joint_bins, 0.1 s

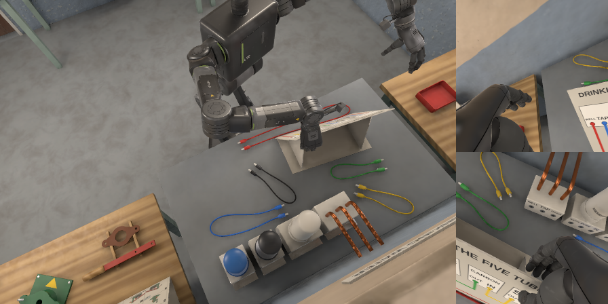R joints 109 34 -106 95 97 -74 93, 479 -96 1086, -35 38 -85, 77 -40 -50, 29, tips 15 24 124, 21 68 125, 4 67 125, -12 69 122, -28 68 110. L joints 123 54 -103 93 86 -73 40, 535 289 1233, 0 0 -100, -100 0 0, 96, tips 15 12 123, 21 -106 124, 4 -106 125, -13 -107 122, -28 -104 102. Torso joints 369. Base. Camera 671 -644 2089, -34 25 -91, 69 72 -6

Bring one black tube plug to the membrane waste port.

128 128 128 127 129 127 127 75 128 129 128 128 128 128 128 128 128 128 128 128 128 128 128 128 128 128 128 128 128 128 255 128 128 128 128 128 128 128 128 128 128 128 128 128 128 128 128 128 128 128
